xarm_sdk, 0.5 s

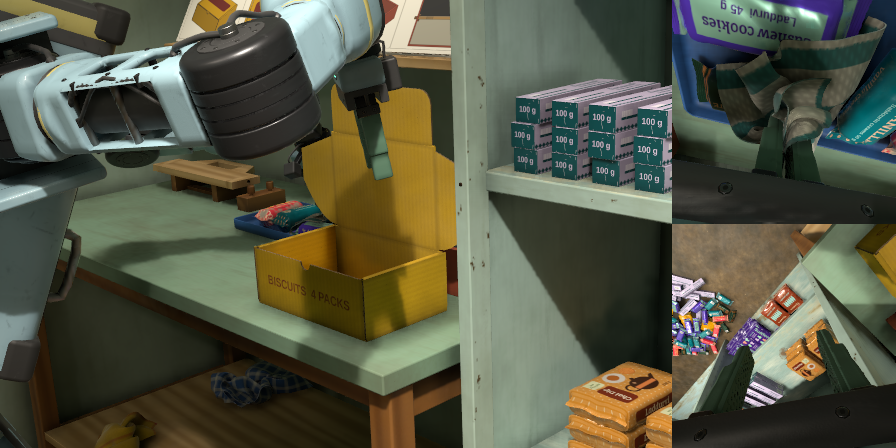R 414 -321 284, 16 -7 -98, 30 95 -1, 60. L 634 363 53, 34 12 -93, -36 93 -1, 5. Base. Camera -43 -1343 521, 35 90 -26, 92 -38 -6
right.set_servo_cartesian([414.0, -321.1, 284.4, -179.2, 10.0, 162.7])
right.set_gripper_position(463)
left.set_servo_cartesian([634.4, 362.9, 53.5, -179.2, 21.0, -158.6])
left.set_gripper_position(37)
base.move(0.0, 0.0, 0.0)

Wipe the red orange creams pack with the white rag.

right.set_servo_cartesian([415.2, -321.3, 283.9, -179.1, 9.9, 162.7])
left.set_servo_cartesian([644.3, 334.4, 46.5, -179.7, 20.5, -158.8])
left.set_gripper_position(18)
